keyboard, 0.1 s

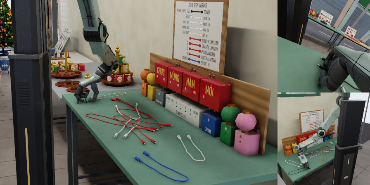R -281 546 2012, -6 98 -17, -98 -9 -15, 9, tips 23 36 128, 24 76 130, 8 52 90, -13 48 80. Base. Camera 546, 0 23 97, 100 -2 0

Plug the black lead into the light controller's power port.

> thumb 0 1 0
